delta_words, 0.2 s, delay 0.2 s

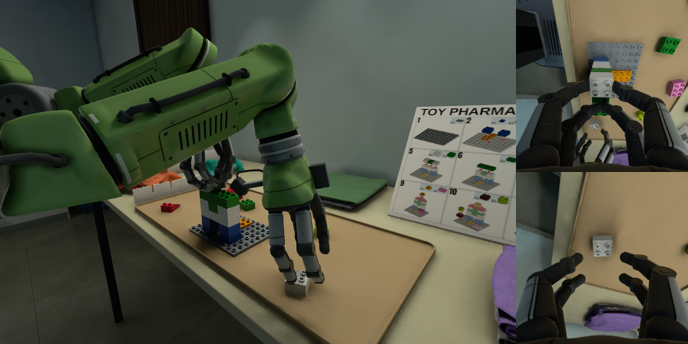R 66 211 324, 22 97 -8, 36 0 93, 53, tips 19 -35 147, 18 34 146, -18 35 146, -18 -35 146. L -96 143 507, 10 99 -9, 70 -1 71, 24, tips 18 19 145, 18 -22 145, -18 -5 145, -18 4 145. Base. Camera 1031, -1 24 97, 100 3 0

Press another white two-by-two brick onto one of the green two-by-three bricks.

R right 1 tipaway 0 open 1t500500500i500501500m500500500r500499500 L left 1 down 1 tipaway 0t500501500i500500501m500499500r500501500 B500500500
